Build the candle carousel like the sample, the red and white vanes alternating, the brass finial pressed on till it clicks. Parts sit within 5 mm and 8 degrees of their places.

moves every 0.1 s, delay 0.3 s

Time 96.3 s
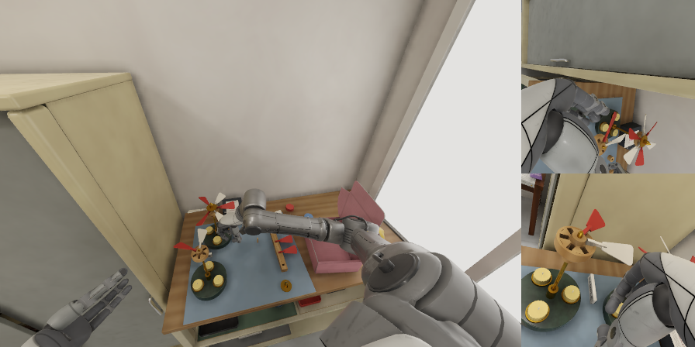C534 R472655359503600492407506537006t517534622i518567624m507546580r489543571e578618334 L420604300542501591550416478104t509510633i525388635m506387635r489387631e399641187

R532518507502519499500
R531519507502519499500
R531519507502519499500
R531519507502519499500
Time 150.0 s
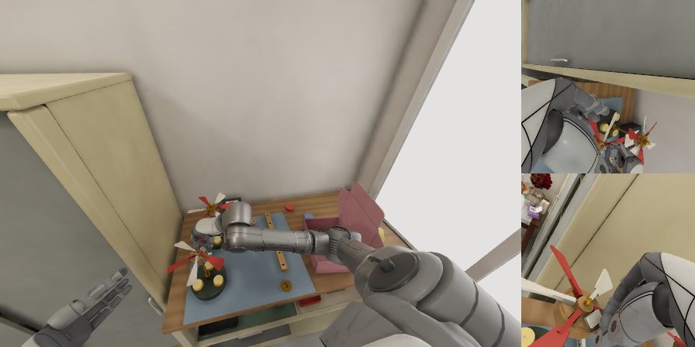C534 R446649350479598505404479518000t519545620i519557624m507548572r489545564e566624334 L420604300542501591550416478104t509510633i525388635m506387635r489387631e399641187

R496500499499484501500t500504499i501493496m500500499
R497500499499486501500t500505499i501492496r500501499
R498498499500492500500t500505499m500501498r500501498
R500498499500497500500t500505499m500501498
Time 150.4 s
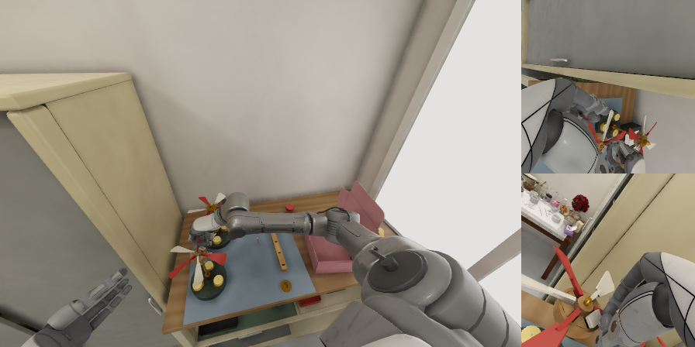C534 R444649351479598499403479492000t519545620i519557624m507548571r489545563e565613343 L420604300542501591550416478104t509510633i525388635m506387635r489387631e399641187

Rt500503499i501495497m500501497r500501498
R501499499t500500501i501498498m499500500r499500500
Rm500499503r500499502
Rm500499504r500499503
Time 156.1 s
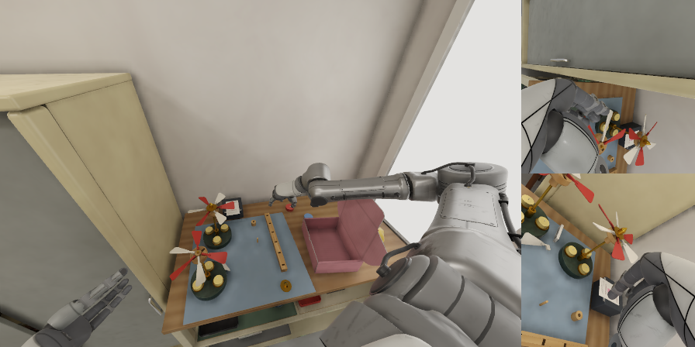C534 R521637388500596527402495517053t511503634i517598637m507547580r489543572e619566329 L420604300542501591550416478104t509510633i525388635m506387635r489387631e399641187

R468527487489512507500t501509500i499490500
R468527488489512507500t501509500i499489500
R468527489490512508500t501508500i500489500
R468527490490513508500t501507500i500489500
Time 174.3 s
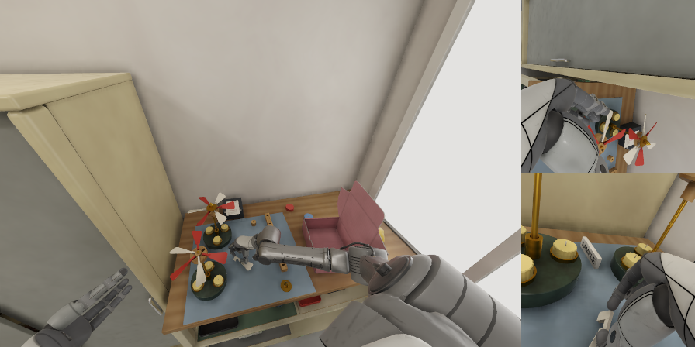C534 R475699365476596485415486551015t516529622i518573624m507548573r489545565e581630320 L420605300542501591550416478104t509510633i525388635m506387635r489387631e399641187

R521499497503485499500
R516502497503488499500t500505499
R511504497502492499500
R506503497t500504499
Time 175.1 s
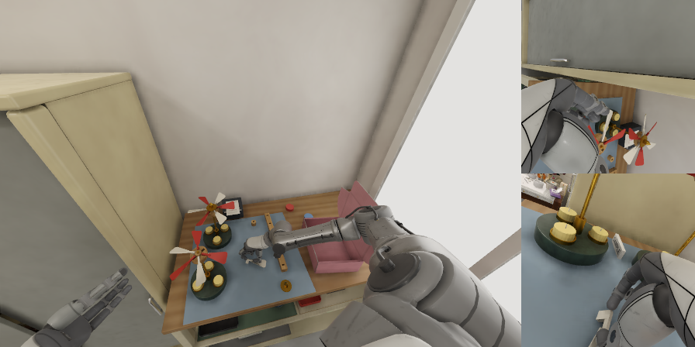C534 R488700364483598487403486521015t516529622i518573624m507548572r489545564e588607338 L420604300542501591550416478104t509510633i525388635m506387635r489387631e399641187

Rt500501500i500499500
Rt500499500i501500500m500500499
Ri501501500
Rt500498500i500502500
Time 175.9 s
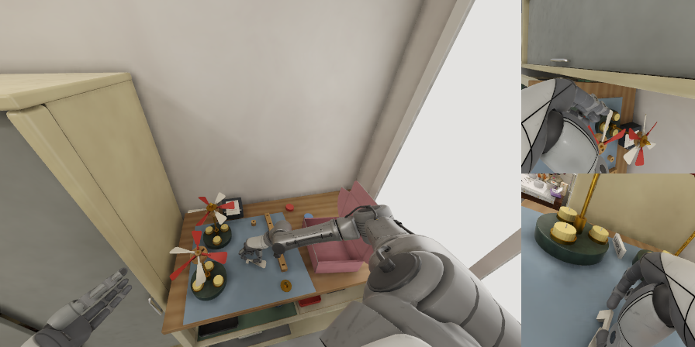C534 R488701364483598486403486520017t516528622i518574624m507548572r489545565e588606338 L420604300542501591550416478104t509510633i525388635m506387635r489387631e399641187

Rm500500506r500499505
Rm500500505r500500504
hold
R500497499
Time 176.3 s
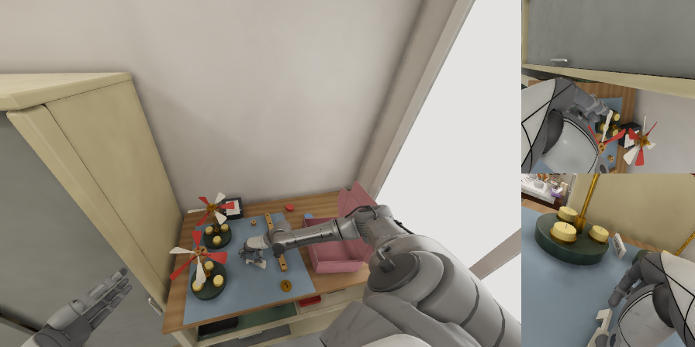C534 R488701364483598486403486520023t515523622i517578624m507547576r490544568e588606338 L420604300542501591550416478104t509510633i525388635m506387635r489387631e399641187

R500493499r500500501
R500489498
R500487498
R501487499
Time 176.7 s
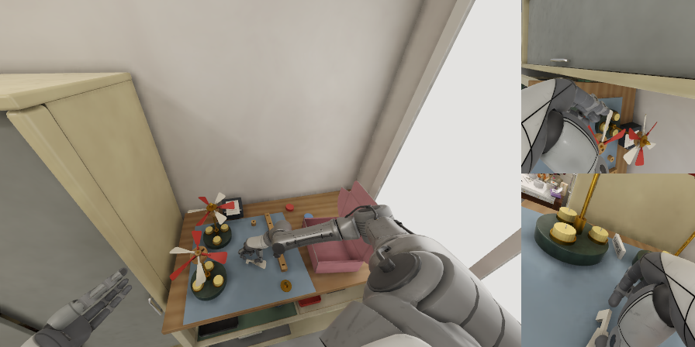C534 R488700364483598486403486520024t515523622i517578624m507547580r489544571e588606338 L420604300542501591550416478104t509510633i525388635m506387635r489387631e399641187

R501492499
hold
hold
hold
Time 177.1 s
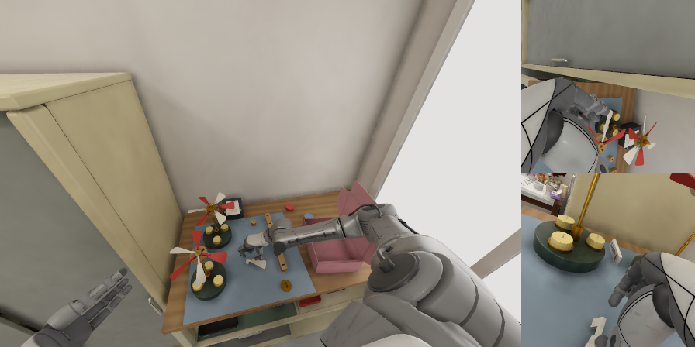C534 R488695364483598487403486520024t515523622i517578624m507547580r489544571e590605338 L420604300542501591550416478104t509510633i525388635m506387635r489387631e399641187

hold
hold
R499499498
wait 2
Ri500499499
R500499499499504499500t501504500i501496500
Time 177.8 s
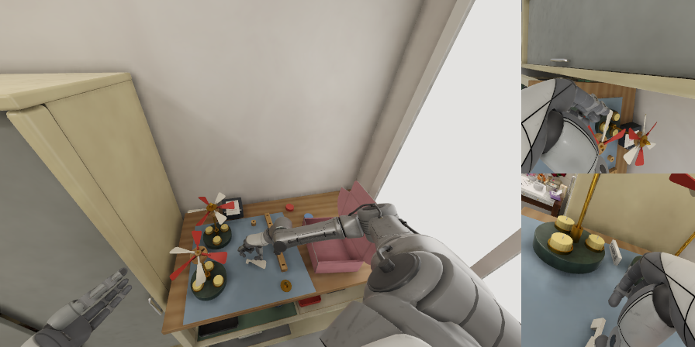C534 R488695364483598486403486520024t515523622i517578624m507547580r489544571e590604338 L420604300542501591550416478104t509510633i525388635m506387635r489387631e399641187

R500499499497508498500t501507500i501492500
R501499499496511497500t502510500
R501498500496514497500t501505500i501495500
R501499500495516496500t501504500i501496500
R501499501495517496500i500497499
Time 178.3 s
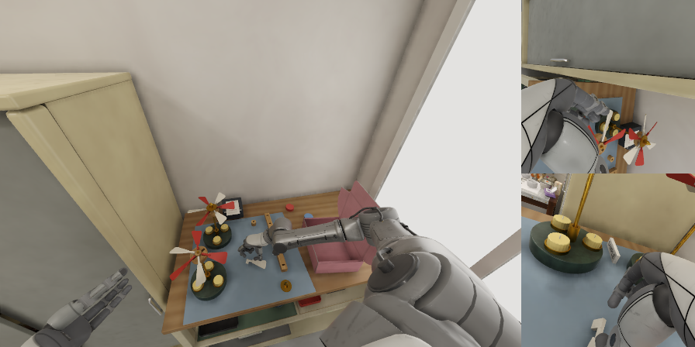C534 R488695363484598485404488526018t516526622i518574624m507547580r489544571e591607335 L420604300542501591550416478104t509510633i525388635m506387635r489387631e399641187

R500499501495518496500t500505499i500494498m500500498r500500498
R501499500494518495500t499500500i499500500m500500501r499500500
R501500500494518495500t500502500i500498500m499500500
R500500500495518496500t500499500i500501501m500500502r500500501
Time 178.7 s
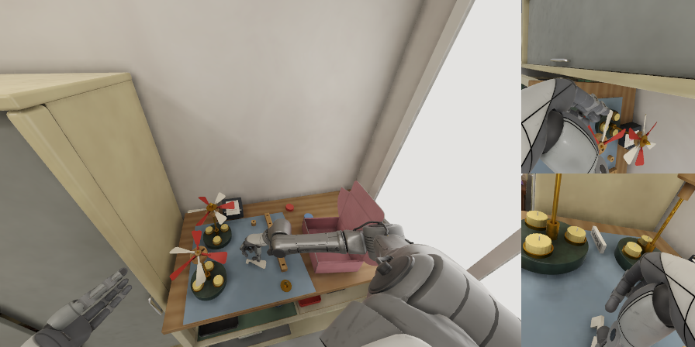C534 R488695364485597481412496547009t517533622i519568624m507547580r489544571e593616327 L420604300542501591550416478104t509510633i525388635m506387635r489387631e399641187

R500500500495518496500m500500501
R501499500494518495500
R501499501494518495500
R501499501495517496500
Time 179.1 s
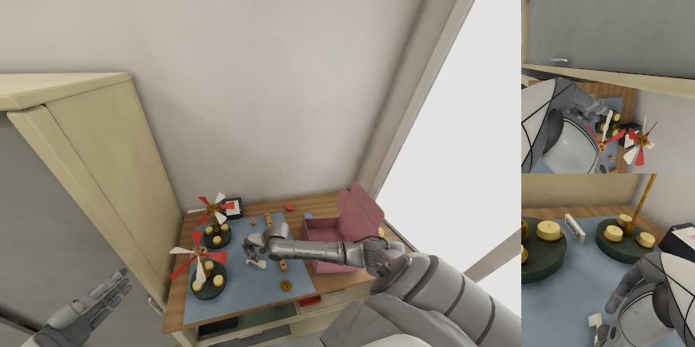C534 R489695364486596476428507569006t517535622i518566623m507547580r489544571e591624320 L420604300542501591550416478104t509510633i525388635m506387635r489387631e399641187

R501499500495517496500
R501499500494518495500
R501500500494518495500
R501500501494517495500
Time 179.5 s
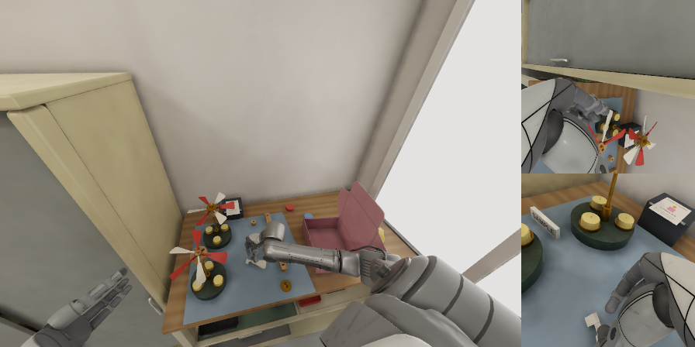C534 R489695365485595471449517584007t517534622i519567624m507547580r489544571e587630315 L420604300542501591550416478104t509510633i525388635m506387635r489387631e399641187

R501500500494517495500
R501499501494518495500e486506500
R501499500494518496500
R501499500495517496500
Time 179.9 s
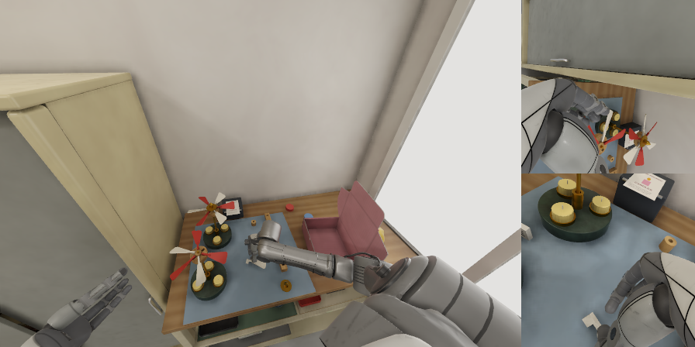C534 R489695365483593467474528592007t517534622i519567624m507547580r489544571e582634313 L420604300542501591550416478104t509510633i525388635m506387635r489387631e399641187

R501500500495515496500
R501499501496513496500
R501500501496511496500
R502500500497509497500
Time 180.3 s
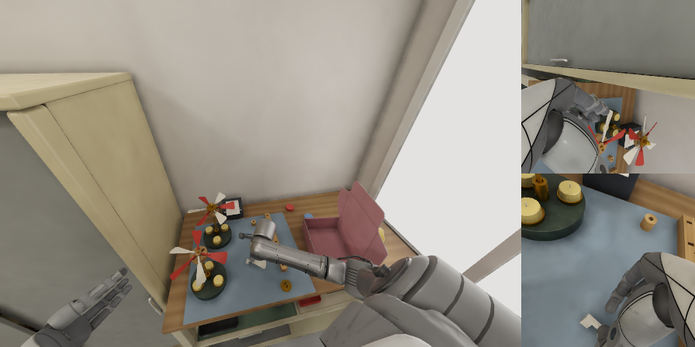C534 R490695366479591464501537593007t517534622i519567624m507547580r489544571e576637312 L420604300542501591550416478104t509510633i525388635m506387635r489387631e399641187

R501500500498505499500
R501499500
hold
hold
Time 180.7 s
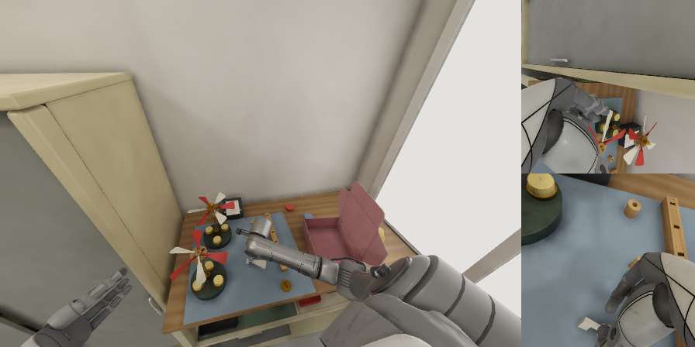C534 R490695366477590462519542589007t517534622i519567624m507547580r489544571e571639312 L420604300542501591550416478104t509510633i525388635m506387635r489387631e399641187

hold
hold
R501499500
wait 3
R498506496501500499500
R496513494502501498500
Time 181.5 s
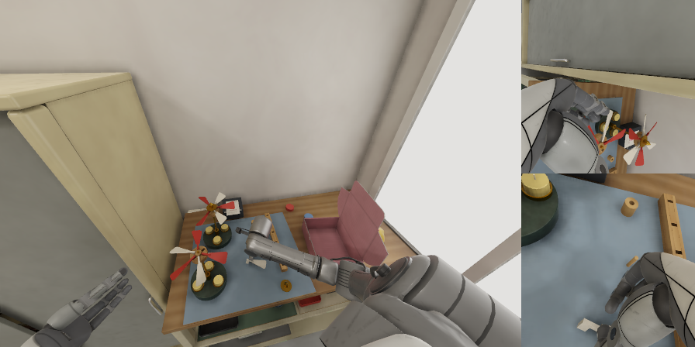C534 R490695366476589462520543588007t517534622i519567624m507547580r489544571e571639312 L420604300542501591550416478104t509510633i525388635m506387635r489387631e399641187

R496514493
R497511494
R499506496
hold
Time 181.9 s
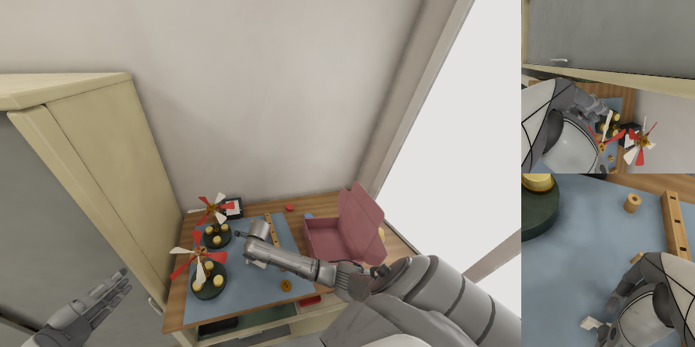C534 R489699365478590463521541589007t517534622i519567624m507547580r489544571e570640311 L420604300542501591550416478104t509510633i525388635m506387635r489387631e399641187

hold
hold
Rt500502500i500497500
Rt500504500i500495500
hold
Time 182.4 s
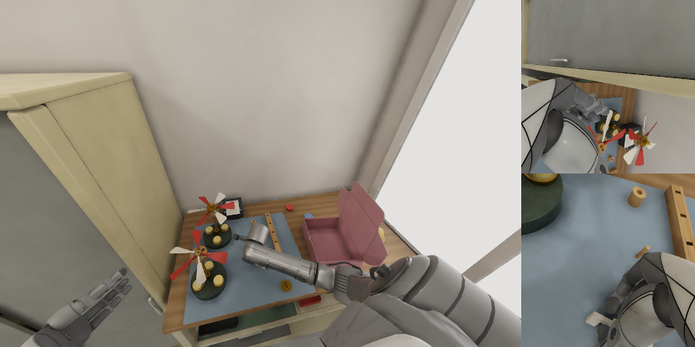C534 R489701364478590463521541589007t517534622i519567624m507547580r489544571e569641309 L420604300542501591550416478104t509510633i525388635m506387635r489387631e399641187

Rt501504500i501495500
Rt501504500i501495500
Rt501504501i501495500
Rt500504501i500495500
Rt501504500
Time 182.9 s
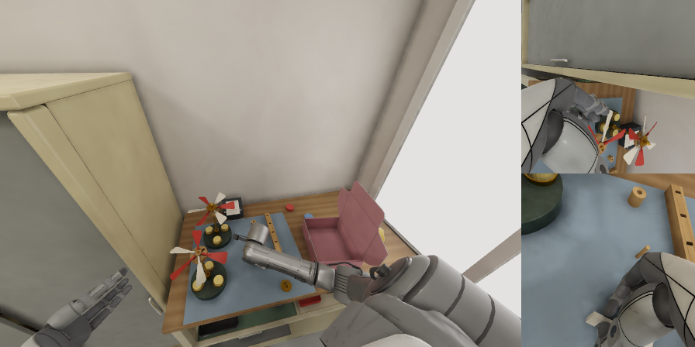C534 R489701364478590463521541589001t518538622i519562624m507547580r489544571e569641309 L420604300542501591550416478104t509510633i525388635m506387635r489387631e399641187

Rt500502499i500497498m500500499
Rt500504497i501495496m500500497r500500498
Rt500504498m500500496r500500497
Rt500506498i501494498r500500497
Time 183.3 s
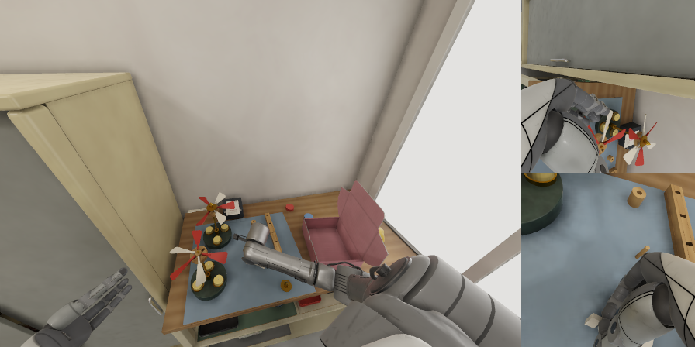C534 R489701364478590463521541589000t518541623i519558625m507547580r489544571e569641309 L420604300542501591550416478104t509510633i525388635m506387635r489387631e399641187

Rt500507498i501494498m500500497r500500497
R501497499t500508498i501493497m500500497r500500497
R501491499t501509497i502492496m500500497r500500497
R498482500501498500500t501509496m500500497r500501497
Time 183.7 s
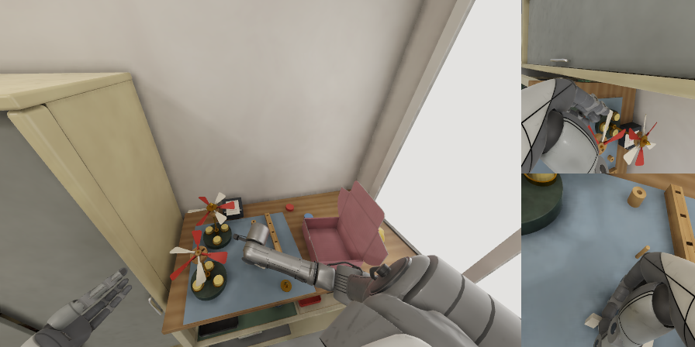C534 R489701364478590463521541589000t518541622i519557624m507547577r489544568e569641309 L420604300542501591550416478104t509510633i525388635m506387635r489387631e399641187

R494474500502495500500e501493511
R489469500504492500500t501508496m500500497r500501497e500492514
R485466500507488500500e498492515
R482466499509485499500t500508497m500500497r500501497e497492516
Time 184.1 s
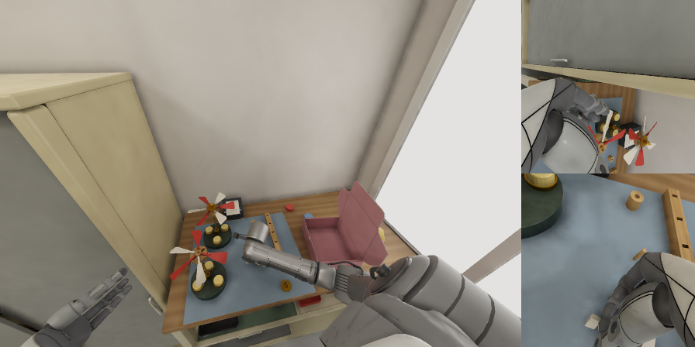C534 R488697364478590464520541589000t518542623i520557624m507547573r489544565e569641310 L420604300542501591550416478104t509510633i525388635m506387635r489387631e399641187

R481467498509484499500
R480468497509483499500t500507498m500501498r500501499
R480469496509483500500
R479470494508484500500
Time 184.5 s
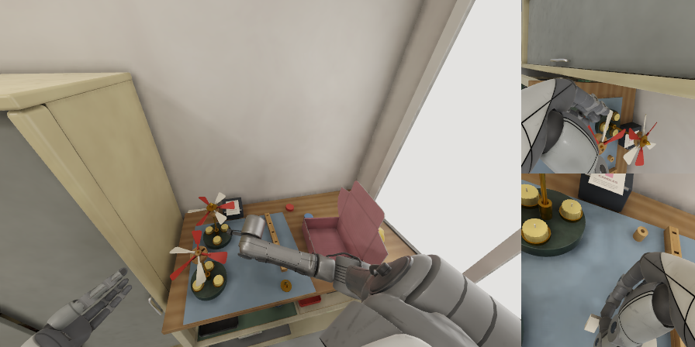C534 R483684365484594469506532595000t518543621i521558625m507547570r489545562e569637316 L420604300542501591550416478104t509510633i525388635m506387635r489387631e399641187

R479470493508484500500
R479470493509484499500
R478470492509484499500
R478471490509484500500t501507498i501490494e489488517
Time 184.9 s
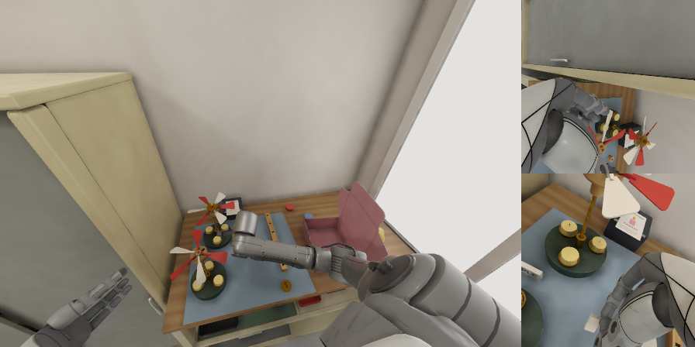C534 R474671363492597479482519597000t518543622i521558625m507548568r489546560e567633322 L420604300542501591550416478104t509510633i525388635m506387635r489387631e399641187

R478472489509484500500
R478472488508484500500
R478473486508484500500
R478475483508484500500
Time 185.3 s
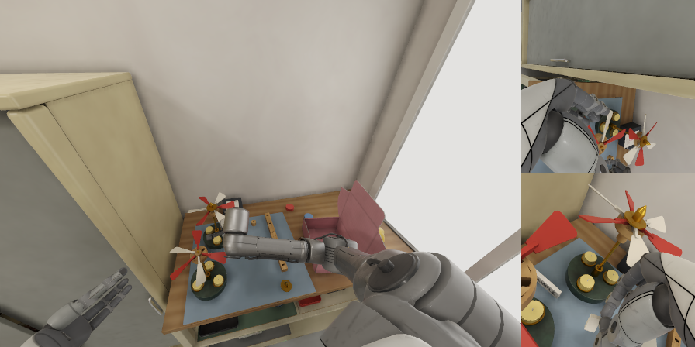C534 R465659361497600491460507591000t518543622i521558625m507548568r489546560e562629329 L420604300542501591550416478104t509510633i525388635m506387635r489387631e399641187

R478476480508485500500
R480482480506489500500
R485490480503494500500
R492496485501497500500
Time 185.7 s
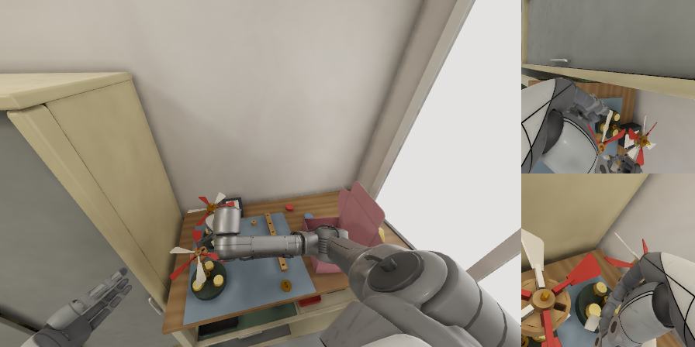C534 R455648356498600504439496580000t518543622i521558625m507548568r489546560e556625334 L420604300542501591550416478104t509510633i525388635m506387635r489387631e399641187

R498498493e496498502
hold
hold
hold
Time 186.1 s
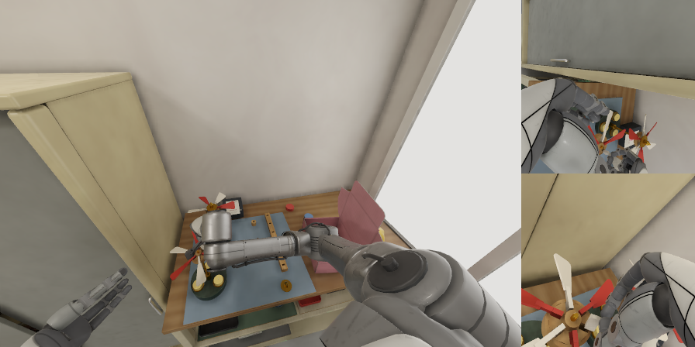C534 R449643349498600510431491572000t518543622i521558625m507548568r489546560e550625336 L420604300542501591550416478104t509510633i525388635m506387635r489387631e399641187

hold
R502501499500500506500
R503502500500501511500
R505503500499501513500
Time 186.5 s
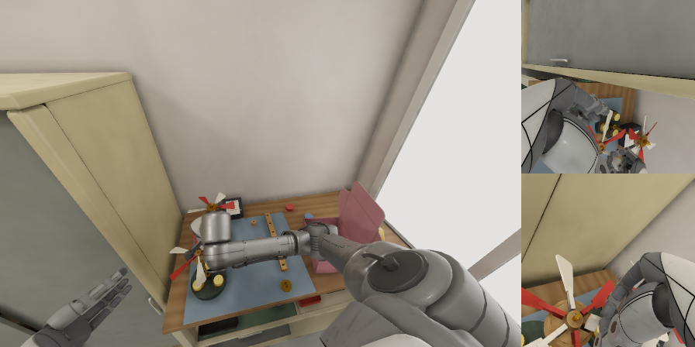C534 R448643348498600509431492572000t518543622i521558625m507548568r489546560e550624336 L420604300542501591550416478104t509510633i525388635m506387635r489387631e399641187

R505504500499500513500
R503505500500500508500
R501506500
hold
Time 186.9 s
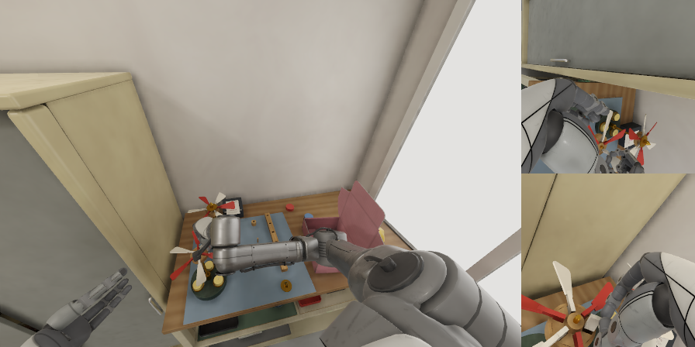C534 R449644348483598509433482572000t518543622i521558625m507548568r489546560e557627332 L420604300542501591550416478104t509510633i525388635m506387635r489387631e399641187

R500501499
hold
hold
hold
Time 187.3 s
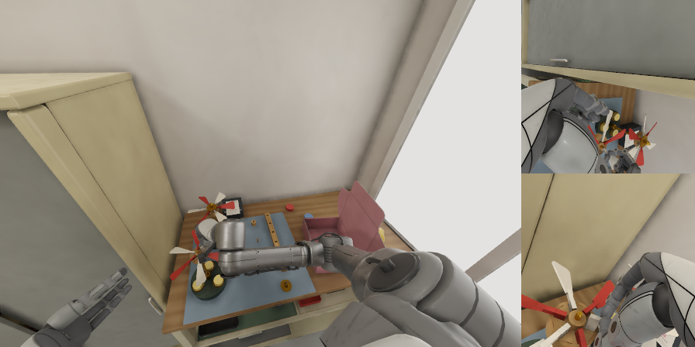C534 R449646349479597509434479572000t518543622i521558625m507548568r489546560e561629329 L420604300542501591550416478104t509510633i525388635m506387635r489387631e399641187

hold
R501501499
R501503500
R501504500499500499500
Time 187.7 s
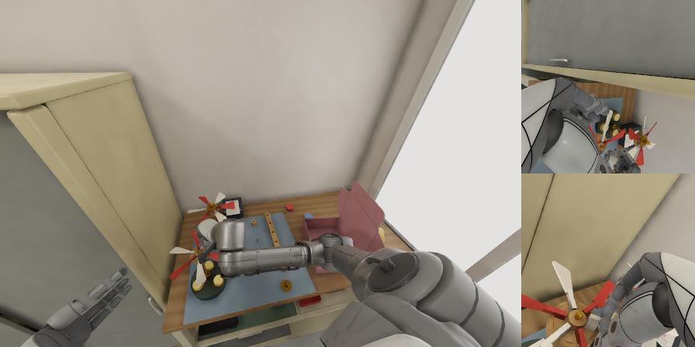C534 R449646348479597509434479572000t518543622i521558625m507548568r489546560e561629329 L420604300542501591550416478104t509510633i525388635m506387635r489387631e399641187

R501503500497500497500
R500502500496501495500
R499502500495501494500
R499501500495501494500
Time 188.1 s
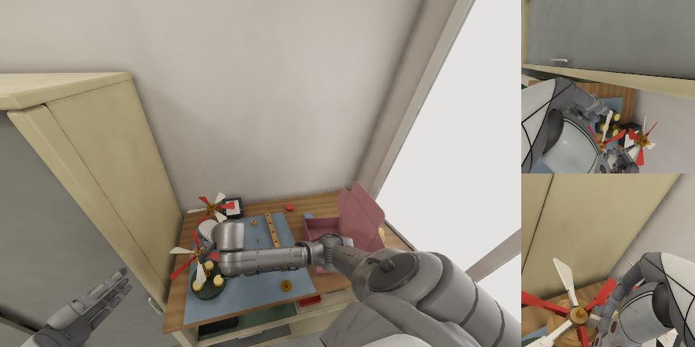C534 R449647349480598508434481573000t518543622i521557625m507548568r489546560e561630329 L420604300542501591550416478104t509510633i525388635m506387635r489387631e399641188

R500501500496500494500
R501500500497500496500
R501499499
hold
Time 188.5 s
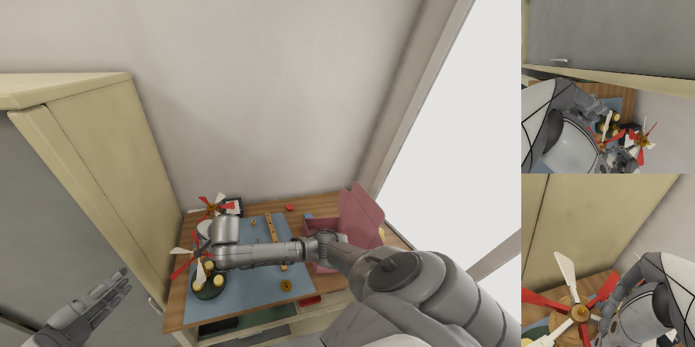C534 R449649349488599501434491575000t518542623i521557625m507548568r489546560e557628331 L420604300542501591550416478104t509510633i525388635m506387635r489387631e399641187

hold
hold
R500499501500494500500e505492507
R499499502500488500500
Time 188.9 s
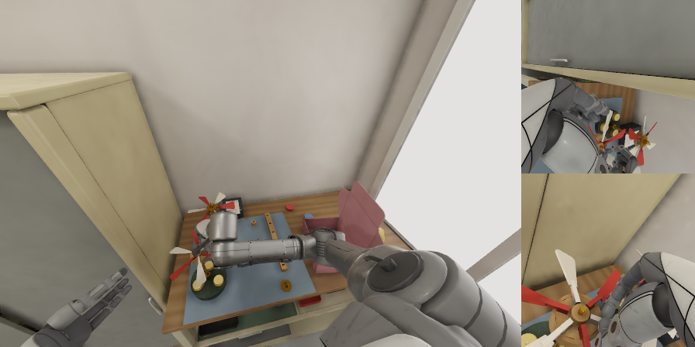C534 R449649349491600499434494575000t518542623i521557625m507548568r489546560e555627333 L420604300542501591550416478104t509510633i525388635m506387635r489387631e399641187

R498499502500484501500
R497499502500483501500
R497499502500482501500
R497499502500482500500
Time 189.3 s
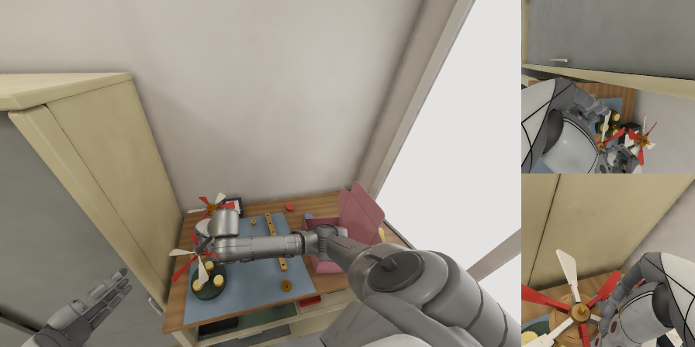C534 R448649349491600498426495567000t518542623i521557624m507548568r489546560e557625335 L420604300542501591550416478104t509510633i525388635m506387635r489387631e399641187

R497499502500482500500
R496499502500482500500
R496498501500482501500
R497499500499482501500
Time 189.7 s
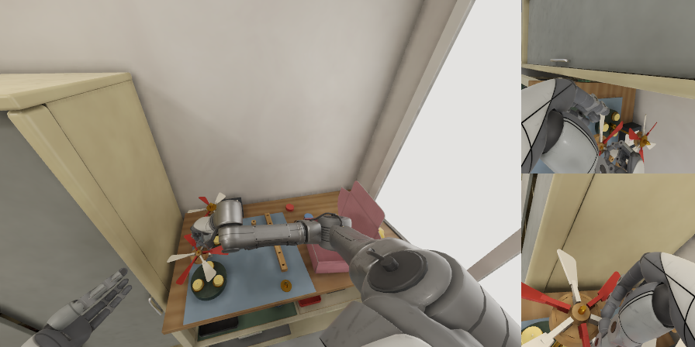C534 R446649350492600496411494545000t518542623i521557624m507548568r489546560e560618340 L420604300542501591550416478104t509510633i525388635m506387635r489387631e399641187

R497499500499483500500
R496499500500483500500
R496499499500482500500
R497499499500482500500t503507497
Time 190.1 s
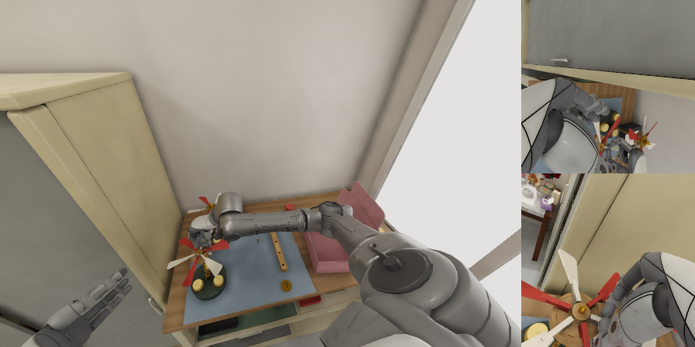C534 R445649351493600493402494520000t518542623i521557624m507548568r489546560e561610346 L420604300542501591550416478104t509510633i525388635m506387635r489387631e399641187

R497498499500484500500t503507497
R498498499500487500500t503508497
R499498499500492500500t503508497
R500499499t503508497
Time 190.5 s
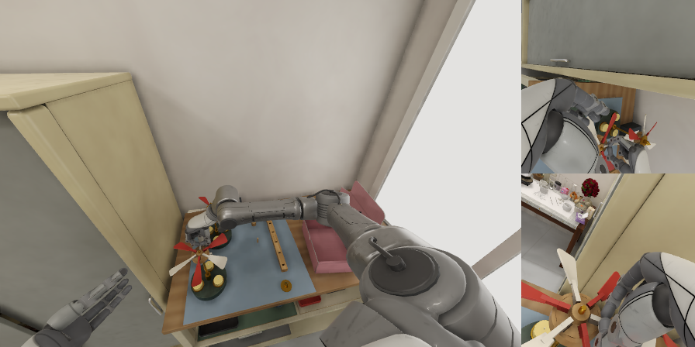C534 R443649351495600492400494494000t518542623i521557624m507548568r489546560e559602351 L420604300542501591550416478104t509510633i525388635m506387635r489387631e399641187

Rt503508497
Rt503508497
Rt503508497
Rt502506498i500493496
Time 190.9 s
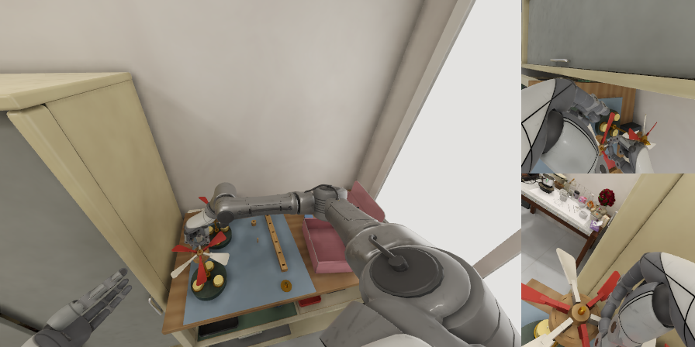C534 R442649351496600492401494484000t518542623i521557624m507548568r489546560e557599353 L420604300542501591550416478104t509510633i525388635m506387635r489387631e399641187

R500499499499500500500t501502499i500497498
R501499499498500500500t500499500i500501500
R501499500497500500500
R501498500t500499500
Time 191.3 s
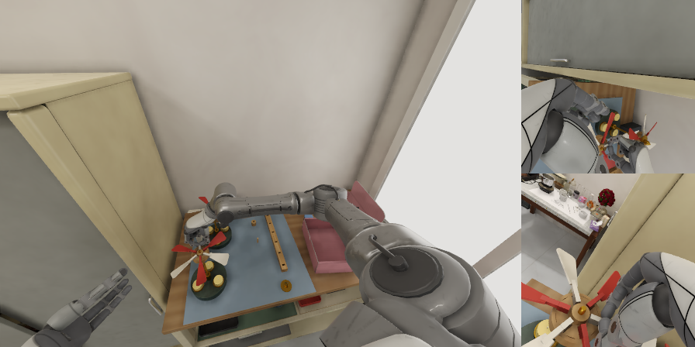C534 R442649351496600491401494484000t518542623i520557624m507548568r489546560e556599353 L420604300542501591550416478104t509510633i525388635m506387635r489387631e399641187

R500491499501500500500t500497500i500504500m500499504r500499503
R502485499503500500500t499494500i499507500m500499507r500499506
R512483501503501500500t499492499i498509499m500498508r500499506
R525487503501503500500t499490499i498510499m500500507r500499506e524487502
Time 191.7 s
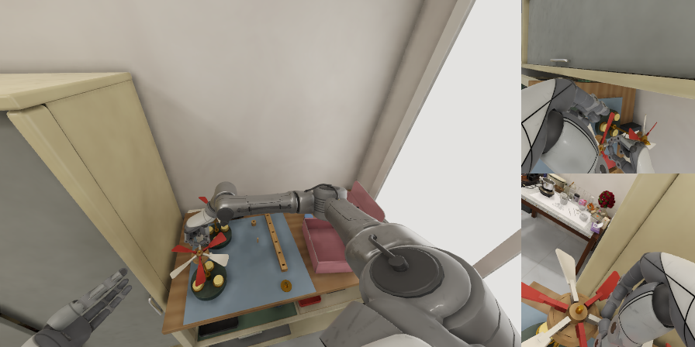C534 R442648351496599489401494484000t518541623i520558624m507548568r489546561e556598353 L420604300542501591550416478104t509510633i525388635m506387635r489387631e399641187

R540496505500508500500t498491500i498509500m500500505r500499505e539492496
R551505505500512499500t499495500i499506500
R556512502501514499500r500499502
R556516500501515499500m500500501
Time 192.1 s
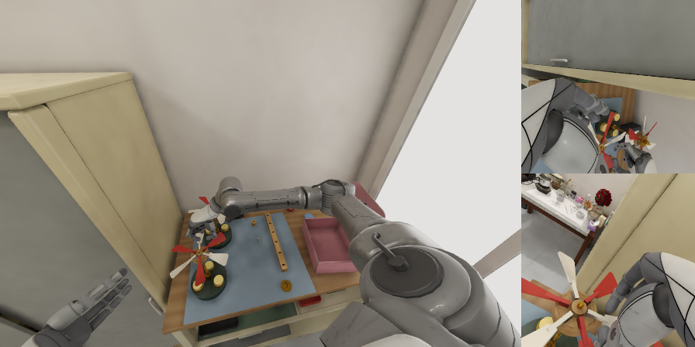C534 R449642352495600492401494487010t517531622i518569623m507546578r489544568e562595354 L420604300542501591550416478104t509510633i525388635m506387635r489387631e400641187

R555519497501516499500
R553520495501516498500
R552522493501516498500
R552524491501515498500
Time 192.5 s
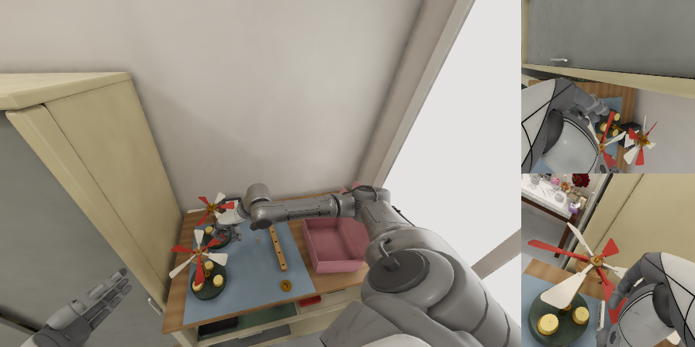C534 R472648353495600494400495509016t516528622i518573624m507547580r489543571e584595347 L420604300542501591550416478104t509510633i525388635m506387635r489387631e399640187

R551525490502515498500
R549526488502516499500
R547529486502516499500
R545532484501515498500
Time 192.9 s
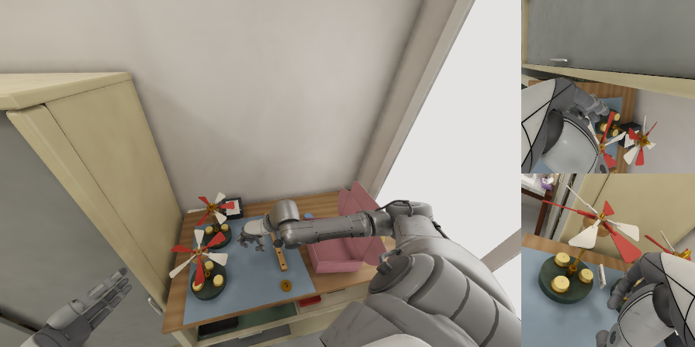C534 R494657350496600496405497531016t516528622i518574624m507547580r489543571e605596332 L420604300542501591550416478104t509510633i525388635m506387635r489387631e399640187

R542535483501516498500
R539538484502516498500
R533542485502514498500
R525544487501511499500
